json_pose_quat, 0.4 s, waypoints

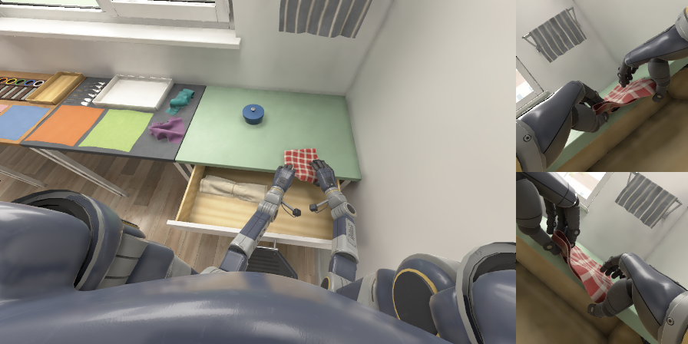R 532 -203 795, 67 24 -71, 66 24 71, 70, tips 15 4 124, 21 89 125, 4 89 125, -13 90 122, -27 91 109. L 501 -97 811, 67 -25 -70, -66 24 -71, 0, tips 16 -43 123, 21 -59 125, 4 -58 124, -12 -53 121, -28 -55 109. Base. Head 7 60. Camera 98 7 1506, 49 6 -87, 12 -99 0
{"right": {"position": [0.532, -0.203, 0.795], "rotation": [0.222, 0.533, 0.754, 0.313], "gripper": 0.070, "thumb": [0.015, 0.004, 0.124], "index": [0.021, 0.089, 0.125], "middle": [0.004, 0.089, 0.125], "ring": [-0.013, 0.090, 0.122], "little": [-0.027, 0.091, 0.109]}, "left": {"position": [0.501, -0.097, 0.811], "rotation": [0.220, -0.529, 0.756, -0.316], "gripper": 0.000, "thumb": [0.016, -0.043, 0.123], "index": [0.021, -0.059, 0.125], "middle": [0.004, -0.058, 0.124], "ring": [-0.012, -0.053, 0.121], "little": [-0.028, -0.055, 0.109]}, "base": [0.000, 0.000, 0.000], "head": [0.119, 1.049]}

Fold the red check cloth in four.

{"right": {"position": [0.528, -0.203, 0.800], "gripper": 0.059, "thumb": [0.015, 0.013, 0.125], "index": [0.021, 0.083, 0.126], "middle": [0.004, 0.085, 0.125], "ring": [-0.013, 0.082, 0.122], "little": [-0.027, 0.085, 0.109]}, "left": {"position": [0.501, -0.097, 0.810], "rotation": [0.219, -0.530, 0.757, -0.315], "thumb": [0.017, -0.055, 0.117], "index": [0.020, -0.048, 0.122], "middle": [0.004, -0.054, 0.123], "ring": [-0.012, -0.054, 0.121]}}
